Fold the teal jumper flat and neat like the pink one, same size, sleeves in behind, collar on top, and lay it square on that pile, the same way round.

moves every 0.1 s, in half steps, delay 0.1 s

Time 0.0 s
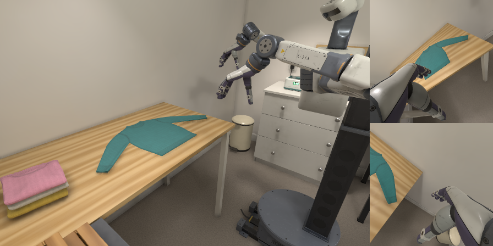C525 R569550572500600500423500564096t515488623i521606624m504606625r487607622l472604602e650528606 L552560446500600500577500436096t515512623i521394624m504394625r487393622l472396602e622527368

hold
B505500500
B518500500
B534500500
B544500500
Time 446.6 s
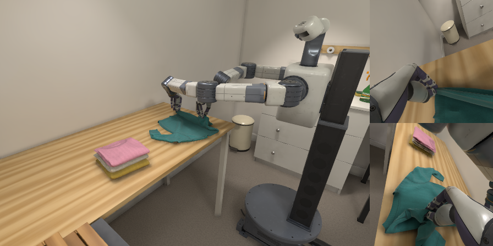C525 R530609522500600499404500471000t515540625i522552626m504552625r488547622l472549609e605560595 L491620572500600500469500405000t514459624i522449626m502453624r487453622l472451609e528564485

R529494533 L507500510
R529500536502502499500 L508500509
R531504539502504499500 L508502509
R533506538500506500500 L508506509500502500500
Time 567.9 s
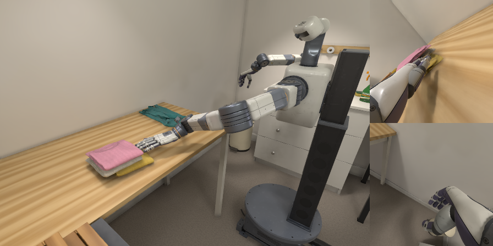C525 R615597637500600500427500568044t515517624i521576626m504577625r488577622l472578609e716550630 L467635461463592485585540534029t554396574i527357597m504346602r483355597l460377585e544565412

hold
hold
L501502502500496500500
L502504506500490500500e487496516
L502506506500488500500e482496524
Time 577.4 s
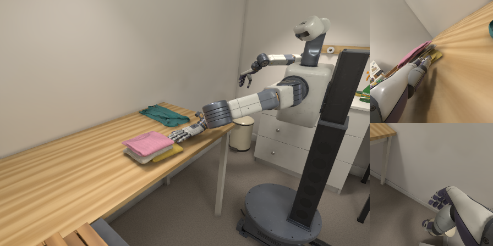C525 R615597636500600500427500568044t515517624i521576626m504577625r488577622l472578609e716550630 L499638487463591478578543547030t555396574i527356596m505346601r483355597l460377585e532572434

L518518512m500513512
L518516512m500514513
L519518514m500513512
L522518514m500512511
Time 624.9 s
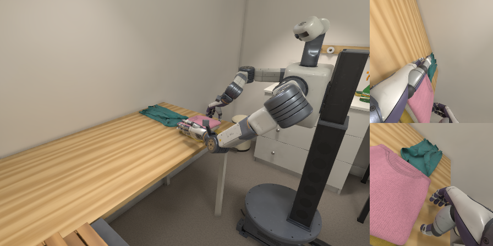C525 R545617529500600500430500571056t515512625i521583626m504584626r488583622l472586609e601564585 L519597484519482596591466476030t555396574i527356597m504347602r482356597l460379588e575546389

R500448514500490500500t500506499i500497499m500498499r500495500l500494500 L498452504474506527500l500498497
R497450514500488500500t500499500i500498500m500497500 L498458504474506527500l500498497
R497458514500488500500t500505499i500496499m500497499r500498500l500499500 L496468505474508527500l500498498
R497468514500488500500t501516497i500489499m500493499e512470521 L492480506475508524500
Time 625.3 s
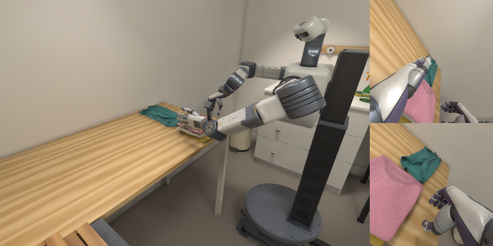C525 R545606532500600500424500565046t515517624i521577625m504578625r488578622l472580609e603557590 L519588485525505597595480476030t555396574i527356597m504347602r482355597l461378587e581539388

R497474514500488500500t500503500i500498500m500499500r500499500e511464517 L483492504473508520500l499498497
R499478513500488500500t500495501i500503501e512470518 L477498501472510519500
R499480513500486500500 L467502498472512519500l500500499
R497482514500486500500 L459504496472512519500l500501501
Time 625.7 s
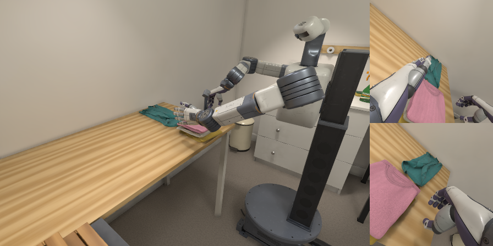C525 R544601535500600500418500558042t515519624i521576625m504576625r488577622l472579609e605551594 L514588485530529591595489472030t555396574i527356597m504347602r482355597l460376584e578533391

R496486512500488500500 L453506495471512517500e471482522
R496486512500488500500 L451506494471510517500e469480525
R496486512500486500500 L453508495472510519500e469482525
R496486515500486500500 L455508497470512520500
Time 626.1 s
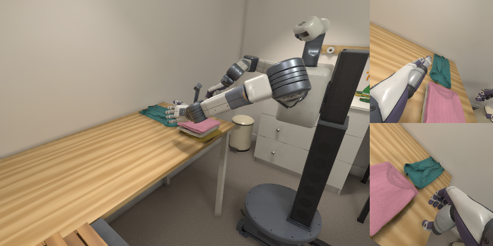C525 R544598538500600500413500549044t515518624i521576626m504577625r488577622l472579609e608550598 L504591484532552579594495466030t555396574i527356597m504347602r482355597l460377585e571529396

R496488515500488500500 L457506500470512520500
R494488513500488500500 L461504502470510520500
R493490512500486500500 L468500507472510519500
R494490513500488500500 L477498513472512519500
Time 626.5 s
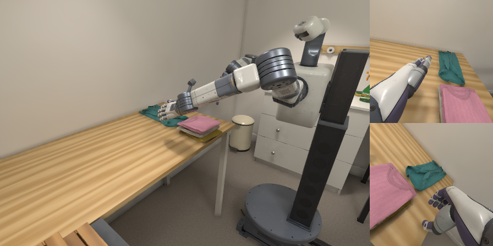C525 R542596541500600501408500540044t515518624i521576626m504577625r488577622l472579609e610549601 L495593483529572563591499458030t555396574i527356597m504347602r482355597l460377585e565522404

R493488514498490501500 L482494517472512519500
R493488514498490501500 L485492517472510519500
R493490514500490500500 L487490516472510519500
R490492514500490500500 L489490517470512520500
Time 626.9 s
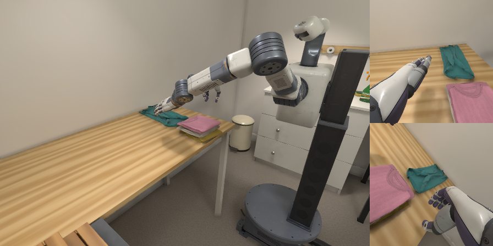C525 R541593544500600500406500533044t515518624i521576626m504577625r488577622l472579609e612548604 L491592486523588543587502450030t555396574i527356597m504347602r482355597l460377585e562512415

R488492515500490500500 L489486517471512522500
R488492515500490500500 L489484517472512519500
R490492514500490500500 L491482516472512519500
R490492514500490500500 L491482516472512519500
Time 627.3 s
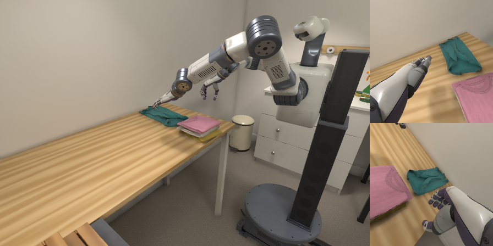C525 R538591547500600500403500526044t515518624i521576626m504577625r488577622l472579609e614548606 L489589489512597521581502442030t555396574i527356597m504347602r482355597l460377585e562502428

R490492514500492500500 L492482513475510517500
R491494511500494500500 L495484511478508514500
R493496507500494500500 L496488508482506512500
R494498506500496500500 L496492505488506508500
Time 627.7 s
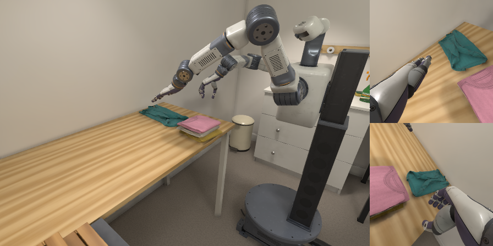C525 R536590549500600500402500520044t515518624i521576626m504577625r488577622l472579609e615548608 L487585491502600503577501437030t555396574i527356597m504347602r482355597l460377585e564494439

L498496501495504503500
hold
hold
hold
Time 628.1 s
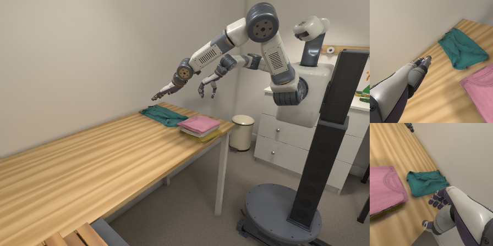C525 R536590550500600500402500520044t515518624i521576626m504577625r488577622l472579609e615549608 L486585491500600501576500435030t555396574i527356597m504347602r482355597l460377585e564494441

Lt502501501i499501501
Lt516514509i498508509m500505505r500501502
Lt523541526i496520518m500515513r502509509l502502503
Lt506570542i496529522m500531520r503519517l504504506
Lt466588542i496527517m500534515r504524518l508511511
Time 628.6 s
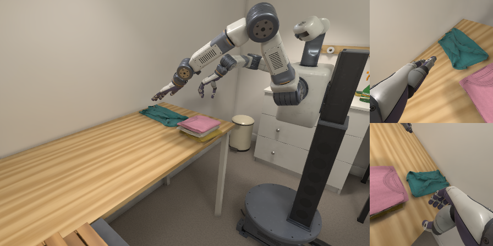C525 R536590550500600500402500520044t515518624i521576626m504577625r488577622l472579609e615549608 L486585491500600501576500435043t575421591i524370610m504357611r483361603l461378587e564494440

Lt445576525i498517509m500529510r503525514l510516514
Lt453543508i499510504m500517504
Lt477523497r501511504l504506504
Lt488510497i500502501r501506502
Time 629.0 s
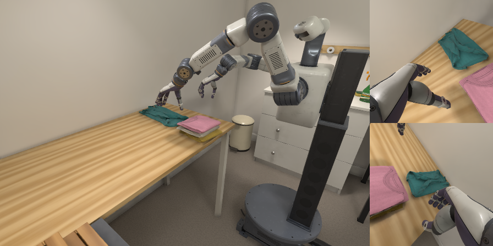C525 R536590550500600500402500520044t515518624i521576626m504577625r488577622l472579609e615549608 L486585491500600501576500435096t524505625i521393624m504392625r487388620l471394601e564494440

hold
hold
hold
hold
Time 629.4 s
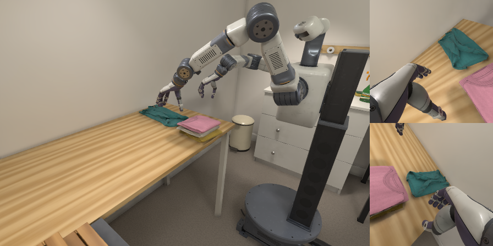C525 R536590550500600500402500520044t515518624i521576626m504577625r488577622l472579609e615549608 L486585491500600501576500435096t515513623i521394624m504393625r488393622l472396602e564494440

L500498500
L498494497502498503500
L492490491506498506500
L487484484509496506500
L484478479511494509500
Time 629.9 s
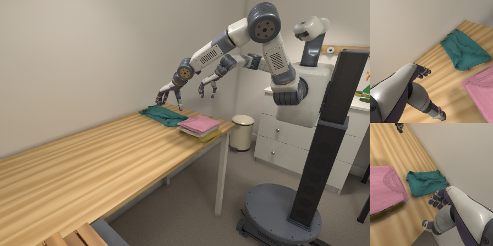C525 R536590550500600500402500520044t515518624i521576626m504577625r488577622l472579609e615549608 L485583489497600505577505437096t515513623i521394624m504393625r488393622l472396602e565494437

L482474473514494510500
L479470468516494513500e516514451
L477470462518492517500e518516452
L476470456520488516500e520520443
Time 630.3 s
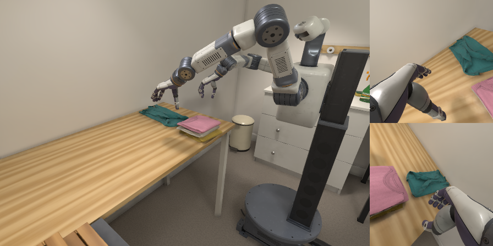C525 R536590550500600500402500520044t515518624i521576626m504577625r488577622l472579609e615549608 L480576483486598516579520442096t515513623i521394624m504393625r488393622l472396602e569497427

L474470453521486517500e520528436
L472472447522486519500e521536433
L475480444521484517500e521544433
L474486443523482516500e518552433
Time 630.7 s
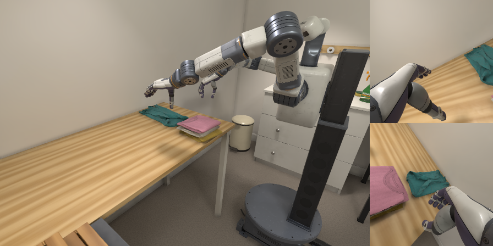C525 R536590550500600500402500520044t515518624i521576626m504577625r488577622l472579609e615549608 L474570472472591529581539456096t515513623i521394624m504393625r488393622l472396602e574505413

L476494446522482514500
L479504449519480511500
L480516458518480509500
L482528469518482505500e499582448
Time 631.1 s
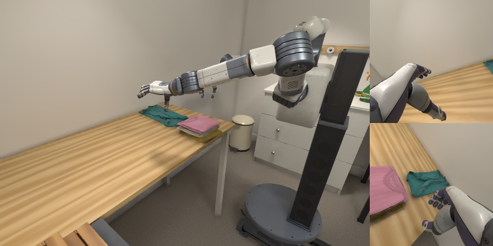C525 R536590550500600500402500520044t515518624i521576626m504577625r488577622l472579609e615549608 L469571461459583538582552475096t515513623i521394624m504393625r488393622l472396602e576518399

L485538481516486502500e495588456
L489546498512488497500e488586467
L492552517510492493500e478586478
L494552535505498489500e471584488
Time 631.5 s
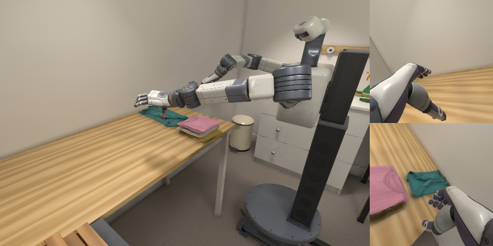C525 R536590549500600500402500520044t515518624i521576626m504577625r488577622l472579609e615549608 L466580461457580542584552488096t515513623i521394624m504393625r488393622l472396602e573537392

L496552548501502487500e466578499
L497552557498506487500e459572510
L496548560493508486500e454564518
L498540562488512486500e453554524
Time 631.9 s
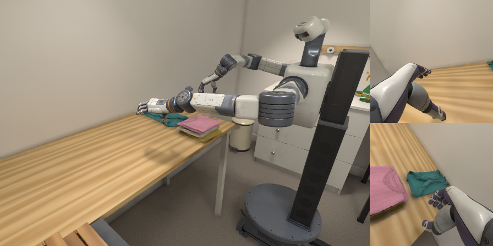C525 R536590550500600500402500520044t515518624i521576626m504577625r488577622l472579609e615549608 L465591472467584543589543484096t515513623i521394624m504393625r488393622l472396602e565553393

L496534563486516486500e451544530
L496530560481520486500
L498524559480524487500
Re502500499 L501514557478526488500e452514544
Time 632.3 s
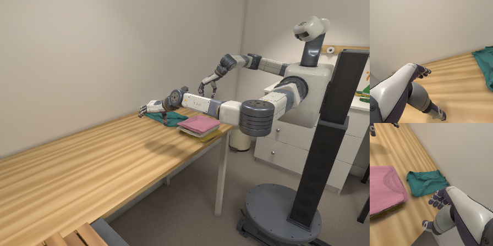C525 R536590550500600500402500520044t515518624i521576626m504577625r488577622l472579609e615549608 L465598485482592535589530467096t515513623i521394624m504394625r488393622l472396602e554561401

Re499500498 L507504558476530489500e453502545
L510494558477532494500e454494547
Re499500498 L514490558478536495500e460488548
Re499500498 L518486556481538496500e463482546
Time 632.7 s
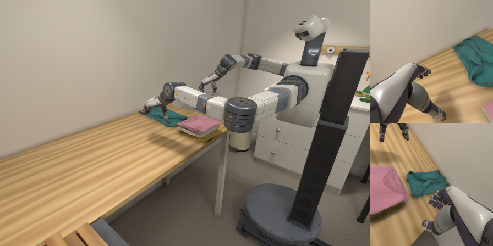C525 R536590550500600500402500520044t515518624i521576626m504577625r488577622l472579609e615548608 L468599497495597522580517442096t515513623i521394624m504394625r488393622l472396602e545561411

L520478552482540498500e469476547
L522478548482540498500e470476546
L522476543484536501500e474472544
L517476537487534502500e479476538
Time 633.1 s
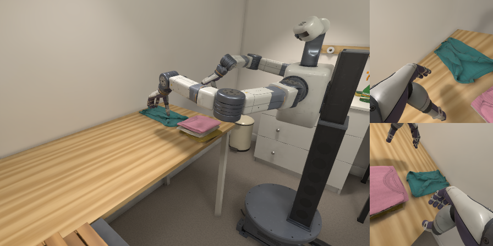C525 R536590550500600500402500520044t515518624i521576626m504577625r488577622l472579609e615549608 L473594508501600509559507420096t515513623i521394624m504394625r488393622l472396602e538555421

L515474531489530502500e485474532
L515478526492526503500e487478528
L513482520494522502500e493482519
L510486515494516502500e494486516
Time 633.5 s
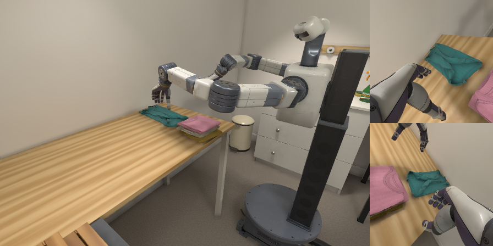C525 R536590550500600500402500520044t515518624i521576626m504577625r488577622l472579609e615549608 L476589513500600502542502409096t515513623i521394624m504394625r488393622l472396602e535551427

L507488510496512501500e496490512
Le499494506
L501498502500502500500
hold
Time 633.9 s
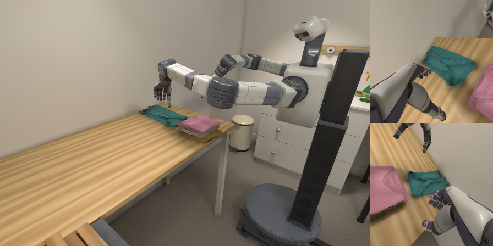C525 R536590550500600500402500520044t515518624i521576626m504577625r488577622l472579609e615549608 L477587514500600500536500407096t515513623i521394624m504394625r488393622l472396602e535549428

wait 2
R501500502 L501500504 B500500501
R503500505 L501500509500502500500 B500500503
R504500509500502500500 L501500512 B500500505
R505500511 L501500516500502500500 B500500506
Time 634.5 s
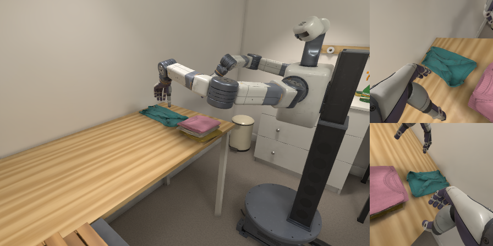C525 R536590550500600500402500520044t515518624i521576626m504577625r488577622l472579609e615549608 L477587515500600500536500407096t515513623i521394624m504394625r488393622l472396602e535549429

R505500516500504500500 L503500522500504500500 B500500508
R508500519500504500500 L503500527500504500500 B500500510
R510500522500504500500 L503500534500504500500 B500500512
R511500524500506500500 L503500537500506500500 B500500514
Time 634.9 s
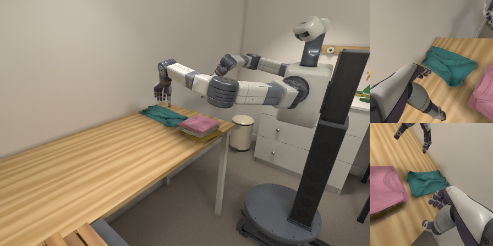C525 R536590550500600500402500519044t515518624i521576626m504577625r488577622l472579609e614549610 L477587515500600500536500407096t515513623i521394624m504394625r488393622l472396602e535548429

R513500527500508500500 L505500540500508500500 B500500516
R514500529500508500500 L506500542500506500500 B500500517
R514500532500508500500 L506500549500508500500 B500500518
R515500533500508500500 L505500552500508500500 B500500519
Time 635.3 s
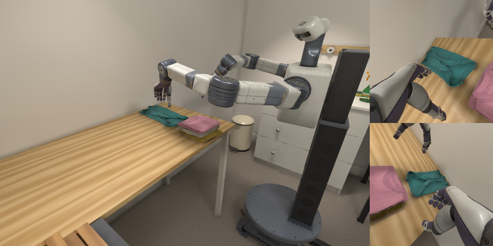C525 R536590550500600500402500520044t515518624i521576626m504577625r488577622l472579609e612549611 L477587515500600500536500407096t515513623i521394624m504394625r488393622l472396602e536548430

R514500536500508500500 L506500553500508500500e488490539 B500500521
R515500538500508500500 L505500554500508500500e489490541 B500500522
R518500538500508500500 L507500558500510500500e488494544 B500500522
R518500541500510500500 L508500559500510500500 B500500523
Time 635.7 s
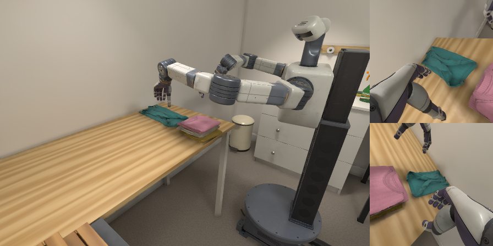C525 R536590550500600500402500520044t515518624i521576626m504577625r488577622l472579609e609549613 L477587515500600500536500407096t515513623i521394624m504394625r488393622l472396602e537546431

R518500541500510500500 L508500562501510502500 B500500523
R518500541500510500500 L508500562500510500500 B500500524
R519500540500510500500 L508500562500510500500 B500500524
R519500543500510500500 L508500562500510500500 B500500524
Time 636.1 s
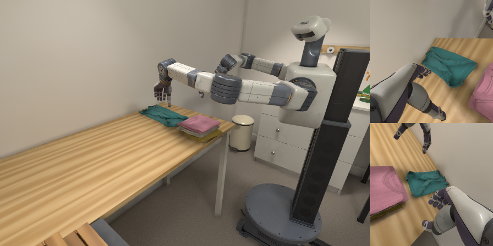C525 R536590550500600500402500520044t515518624i521576626m504577625r488577622l472579609e606549616 L477587515500600500536500407096t515513623i521394624m504394625r488393622l472396602e539546433

R518500541500510500500 L506500560500508500500e492496546 B500500523
R518500538502508499500 L506500560500508500500e492494549 B500500523
R518500538502508499500 L508498559500510500500e492498549 B500500523
R517500539499510498500 L509500557500510500500e492500546 B500500522
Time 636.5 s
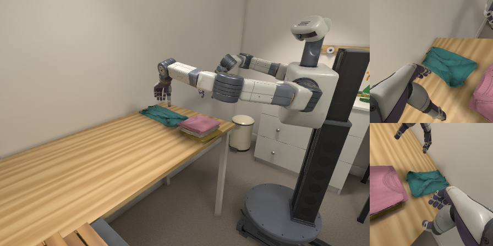C525 R536590550500600500402500520044t515518624i521576626m504577625r488577622l472579609e603549617 L477587515500600499536499407096t515513623i521394624m504394625r488393622l472396602e541546435

R515500538499510498500 L506500553501508502500e491498544 B500500521
R516500535500508500500 L505500552500508500500 B500500520
R515498531500506500500 L506500549500508500500 B500500519
R513498530500506500500 L505500544500506500500 B500500518
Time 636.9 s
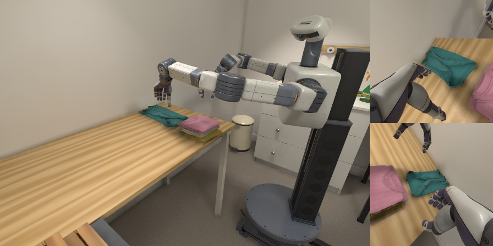C525 R536590550500600500402500520044t515518624i521576626m504577625r488577622l472579609e601549619 L477587515500600500536500407096t515513623i521394624m504394625r488393622l472396602e543546437

R513500527500506500500 L504500543500506500500 B500500516
R512500526500506500500 L504500538500506500500 B500500515
R510500522500506500500 L503502534500506500500 B500500513
R509500521500506500500 L503500529500504500500 B500500511
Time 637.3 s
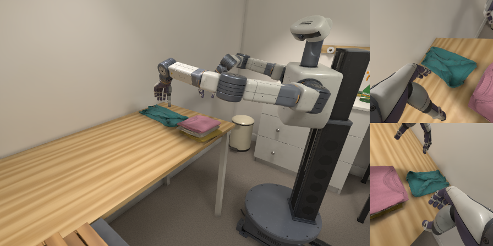C525 R536590550500600500402500520044t515518624i521576626m504577625r488577622l472579609e599550620 L477588515500600500536500407096t515513623i521394624m504394625r488393622l472396602e545547440

R505500516 L504500524500504500500 B500500509
R504500514500502500500 L503500519 B500500508
R504500509500502500500 L500500514500502500500 B500500506
R503500505 L499500510 B500500504
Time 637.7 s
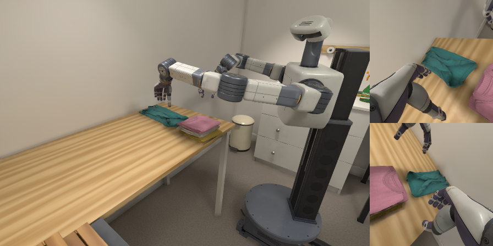C525 R536590550500600500402500520044t515518624i521576626m504577625r488577622l472579609e598550620 L477587515500600500536500407096t515513623i521394624m504394625r488393622l472396602e546547441

R502500503
hold
hold
hold
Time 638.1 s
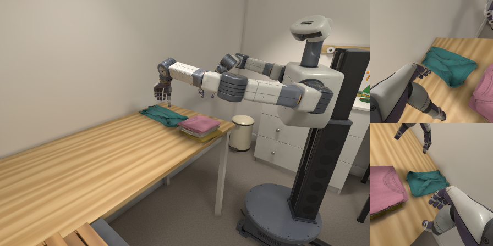C525 R536590550500600500402500520044t515518624i521576626m504577625r488577622l472579609e598550620 L477587515500600500536500407096t515513623i521394624m504394625r488393622l472396602e546547441

Lt500495501i500502501m500502500r500502500l500502501
Lt500483502i500512501m500512500r500512500l500509505
hold
Lt499487500i500512500m500512500r500511500l500506503
Lt499490500i500511500m500512500r500511500l500509503
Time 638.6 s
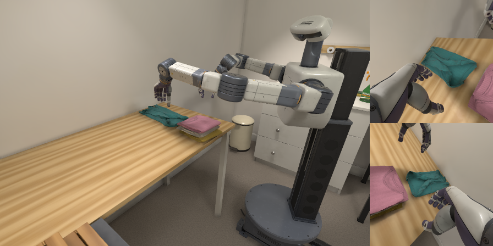C525 R536590550500600500402500520044t515518624i521576626m504577625r488577622l472579609e598550620 L477587515500600500536500407074t515496625i521407625m504406625r488405622l472404607e546547441

Lt500489500i500512500m500512500r500511500l500511503
Lt500489500i500511500m500512500r500511500l500513501
Lt500496500i500506500m500511500r500511500
Lt500498500i500505500m499505500r500505500l500505498
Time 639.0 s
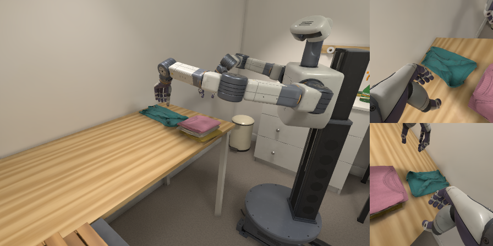C525 R536590550500600500402500520044t515518624i521576626m504577625r488577622l472579609e598550620 L477587515500600500536500407048t515484625i521421626m505421626r488420622l473421610e546547441

Lt500498500i500504500m499503500r500504500
Lt500501500i500501500
Lt500493499i500504499m500503499
Lt500498500i500502500m500501500
Li500501500
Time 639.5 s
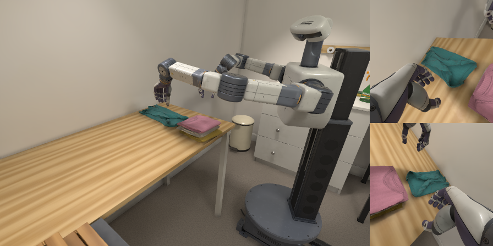C525 R536590550500600500402500520044t515518624i521576626m504577625r488577622l472579609e598550620 L477587515500600500536500407041t515481624i521425625m504425625r488423622l473422609e546547441

Li500499500
Li500499500
hold
Rt500501500i500499500m500499500r500499500l500499500
R492502503 L501504504500502500500
R481506503l500499500 L500510507500504500500
R468510507500498500500 L499518513500508500500
